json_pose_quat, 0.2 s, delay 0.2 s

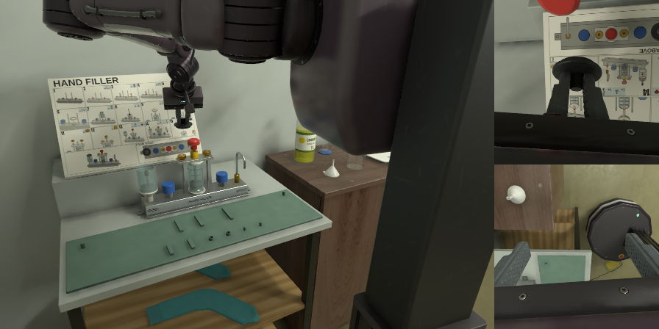R 420 -331 363, -1 0 -100, -96 -26 1, 110. L 619 263 262, 59 -2 -81, 4 100 0, 14. Camera -404 382 531, 88 -28 -39, -31 -95 1
{"right": {"position": [0.420, -0.331, 0.363], "rotation": [0.000, 0.795, -0.607, -0.004], "gripper": 0.110}, "left": {"position": [0.619, 0.263, 0.262], "rotation": [0.308, 0.021, 0.951, -0.006], "gripper": 0.014}}

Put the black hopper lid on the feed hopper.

{"left": {"position": [0.565, 0.338, 0.228], "rotation": [0.308, -0.010, 0.951, 0.004], "gripper": 0.005}}
